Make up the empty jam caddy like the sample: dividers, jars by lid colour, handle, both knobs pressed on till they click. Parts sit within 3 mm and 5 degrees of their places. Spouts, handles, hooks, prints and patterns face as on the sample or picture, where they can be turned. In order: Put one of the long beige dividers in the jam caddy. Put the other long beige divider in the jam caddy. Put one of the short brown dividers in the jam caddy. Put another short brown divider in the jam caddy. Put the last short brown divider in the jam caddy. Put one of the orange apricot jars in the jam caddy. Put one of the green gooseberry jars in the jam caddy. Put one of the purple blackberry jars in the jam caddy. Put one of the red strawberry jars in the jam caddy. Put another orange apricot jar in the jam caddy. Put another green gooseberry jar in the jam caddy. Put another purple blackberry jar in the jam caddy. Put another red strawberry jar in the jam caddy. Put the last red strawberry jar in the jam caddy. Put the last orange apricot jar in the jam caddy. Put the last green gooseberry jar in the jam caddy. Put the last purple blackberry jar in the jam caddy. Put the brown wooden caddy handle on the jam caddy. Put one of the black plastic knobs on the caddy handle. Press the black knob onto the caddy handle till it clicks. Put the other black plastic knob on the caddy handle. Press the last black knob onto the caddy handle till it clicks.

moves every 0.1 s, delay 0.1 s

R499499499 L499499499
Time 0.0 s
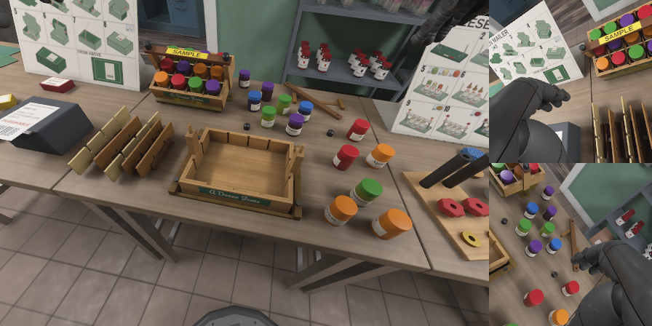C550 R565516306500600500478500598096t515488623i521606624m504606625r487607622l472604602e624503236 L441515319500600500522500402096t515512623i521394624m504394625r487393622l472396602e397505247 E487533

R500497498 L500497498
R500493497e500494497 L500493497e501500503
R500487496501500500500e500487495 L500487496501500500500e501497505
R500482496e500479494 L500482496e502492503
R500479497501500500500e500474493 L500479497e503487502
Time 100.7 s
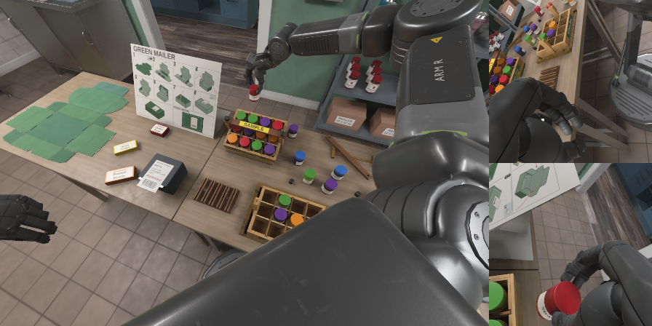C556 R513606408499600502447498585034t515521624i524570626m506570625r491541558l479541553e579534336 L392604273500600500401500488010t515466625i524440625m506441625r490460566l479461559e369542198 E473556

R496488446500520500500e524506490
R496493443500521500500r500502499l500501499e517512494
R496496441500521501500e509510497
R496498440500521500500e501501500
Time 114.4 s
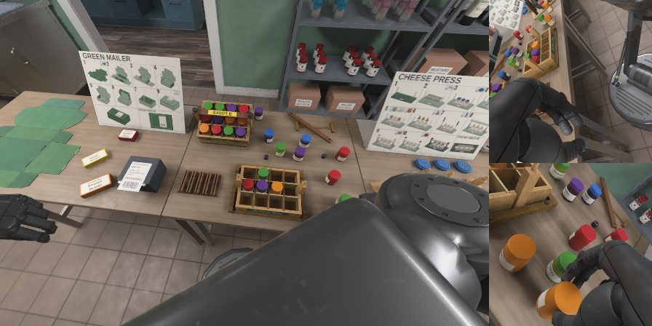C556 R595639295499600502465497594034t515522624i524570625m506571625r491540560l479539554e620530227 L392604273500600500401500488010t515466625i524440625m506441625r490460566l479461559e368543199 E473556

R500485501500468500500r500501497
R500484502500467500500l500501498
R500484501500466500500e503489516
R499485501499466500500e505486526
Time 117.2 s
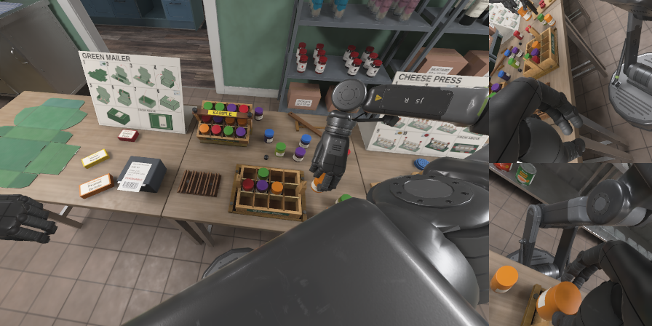C556 R556616314500600497470497405034t515522624i524570625m506571625r490543556l478542551e622548298 L392604273500600500401500488010t515466625i524440625m506441625r490460566l479461559e369542199 E473556

R464517518
R480532509
R493535503
R499528500t502517496m500492498
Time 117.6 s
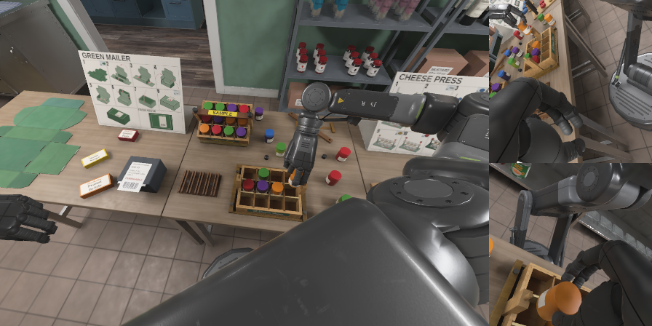C556 R543626321500600497470497405034t515522624i524570625m506571625r490543556l478542551e613563312 L392604273500600500401500488010t515466625i524440625m506441625r490460566l479461559e369542198 E473556

R501515499
hold
hold
hold
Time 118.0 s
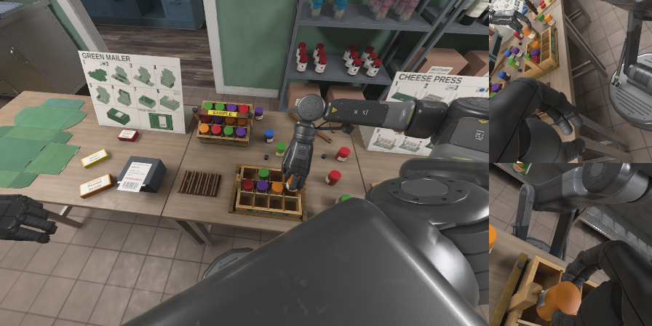C556 R543630321500600497470497405034t515522624i524570625m506571625r490543556l478542551e612564312 L392604273500600500401500488010t515466625i524440625m506441625r490460566l479461559e369542199 E473556

hold
hold
hold
R500499499
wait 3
R502508500
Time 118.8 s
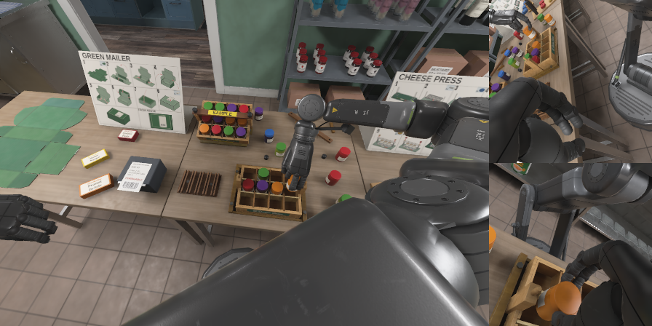C556 R543630320500600497470497405034t516522624i524570625m506571625r490543556l478542551e612564312 L392604273500600500401500488010t515466625i524440625m506441625r490460566l479461559e369542199 E473556

R504519500500499500500
R503528499
R501531499
R500527500e495507504
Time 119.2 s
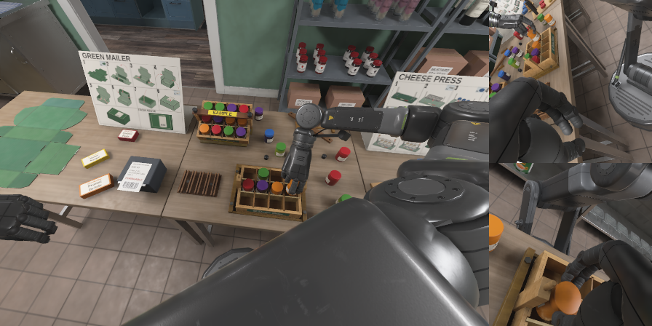C556 R544639320500600497471497404034t516522624i524570625m506571625r490543556l478542551e611566312 L392604273500600500401500488010t515466625i524440625m506441625r490460566l479461559e369542199 E473556

R500518500
R499508500
hold
R500499500
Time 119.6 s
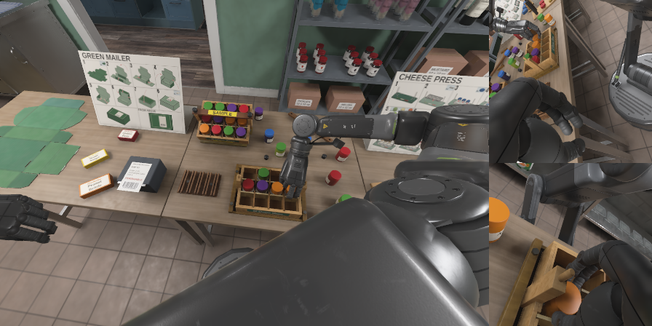C556 R544646320500600497471497404034t516522624i524570625m506571625r490543556l478542551e610569314 L392604273500600500401500488010t515466625i524440625m506441625r490460566l479461559e369542199 E473556

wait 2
Rt501509498i499495499m500496499
Rt499500500i500499500m500499500
Rt500499500i500501500m500501500
Rt500499500i500502500m500502500
Rt500499500i500503500m500503500
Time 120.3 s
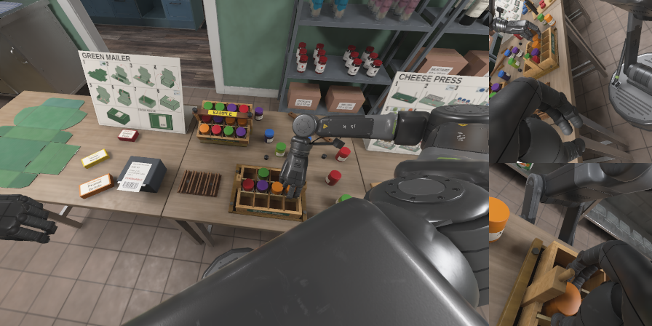C556 R544646320500600497471497404037t515519624i524572626m506572626r490543556l478542551e610569314 L392604273500600500401500488010t515466625i524440625m506441625r490460566l479461559e369542199 E473556

Rt500498500i500503500m500503500
Rt500496500i500505500m500505500r500500503l501498502
Rt500497500r500499504l501497503
Rr500498507l500498505
hold
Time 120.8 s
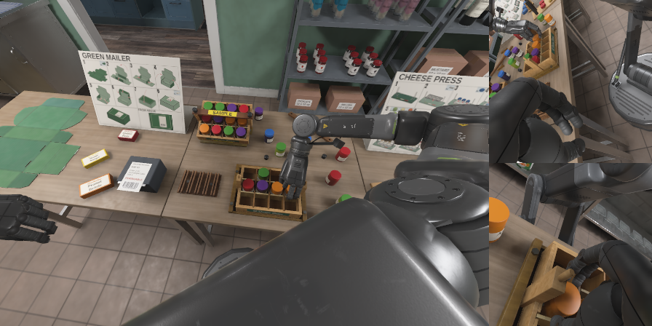C556 R544645320500600497471497404045t515516624i524576626m506577626r490542558l479540553e610569314 L392604273500600500401500488010t515466625i524440625m506441625r490460566l479461559e369542199 E473556

R500494501r500500504l500500502
R500484502500501500500r500500502l501500502
R499479513500504500500r500500502
R498484531500510500500l500500502
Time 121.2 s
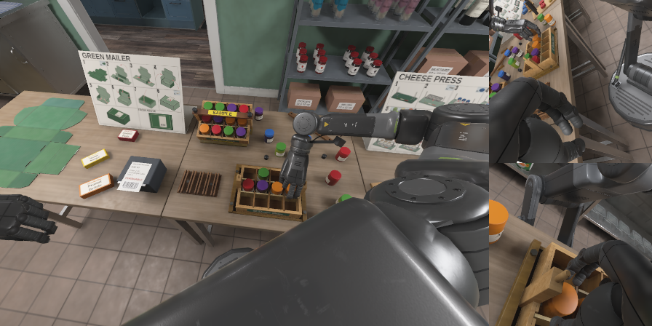C556 R544643321500600498471498404047t515516624i524577626m506578626r490541564l479539557e610568314 L392604273500600500401500488010t515466625i524440625m506441625r490460566l479461559e369542199 E473556

R496492546500517500500r500500502l500500502
R495497553500525500500r500499501
R495499554500529500500
R496499553500531500500
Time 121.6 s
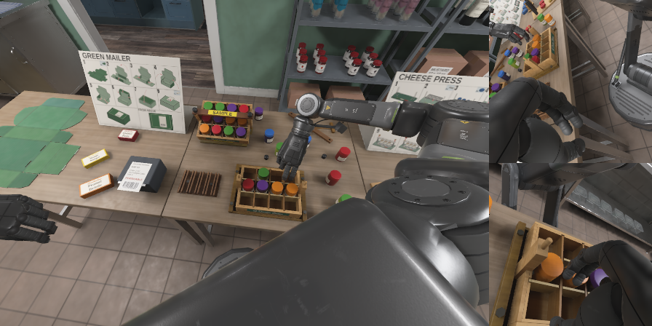C556 R543638337499600497450497414047t515516624i524577626m506578626r490541566l479539559e608568316 L392604273500600500401500488010t515466625i524440625m506441625r490460566l479461559e369542199 E473556

R496499552501532500500
R495499552501531500500
R496499545501526500500
R497500535501518500500
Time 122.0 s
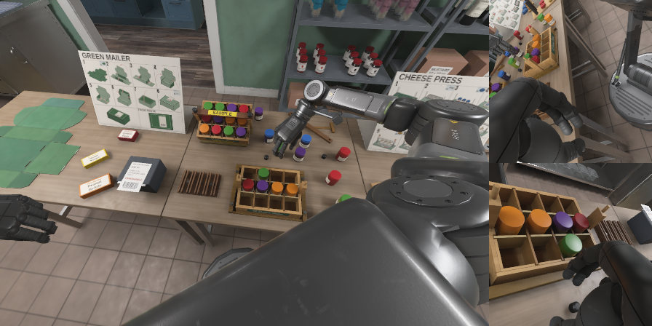C556 R541638359498600498418497443047t515516624i524577626m506578626r490540566l479539559e604570319 L392604273500600500401500488010t515466625i524440625m506441625r490460566l479461559e369542199 E473556

R498500521501510500500
R499499509
hold
R500499499
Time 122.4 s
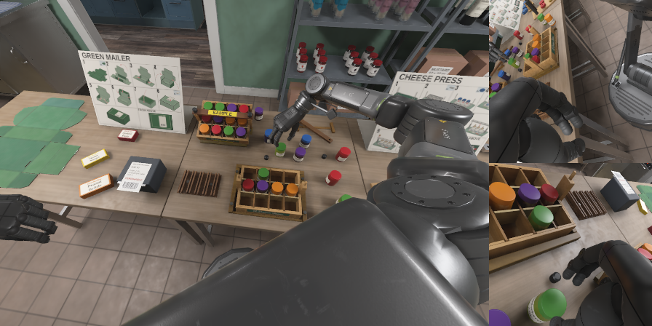C556 R540639369498600498409497459047t515516624i524577626m506578626r490540566l479539559e601572321 L392604273500600500401500488010t515466625i524440625m506441625r490460566l479461559e369542198 E473556

hold
hold
hold
R500509499
